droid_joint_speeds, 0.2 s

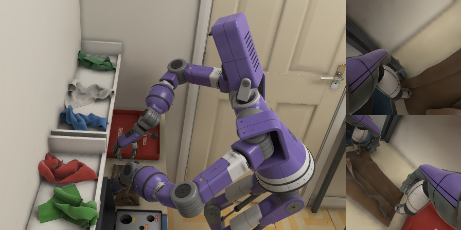R joints 108 39 -103 106 38 -56 71, 543 -74 72, 0 0 -100, 96 27 0, 33, tips 15 23 124, 21 71 125, 4 71 125, -13 71 121. L joints 94 37 -90 88 31 -52 67, 611 130 17, 5 0 -100, -100 8 -5, 31, tips 15 -24 125, 21 -70 125, 4 -70 125, -12 -70 121. Torso joints 375. Base. Camera 472 1266 1305, -7 -80 -59, -100 1 9

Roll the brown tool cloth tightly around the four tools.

[0.00, 0.00, 0.00, 0.00, 0.00, 0.00, 0.00, 0.66, 0.000, 0.000, 0.000, 0.000, 0.000, 0.000, 0.000, 0.000, 0.000, 0.000, 0.000, 0.000, 0.00, 0.01, 0.00, 0.01, 0.00, 0.00, 0.00, 0.79, 0.000, -0.021, 0.000, 0.000, 0.019, 0.000, 0.000, 0.019, 0.000, 0.000, 0.018, 0.000, 0.000, 0.000, 0.000, 0.00]
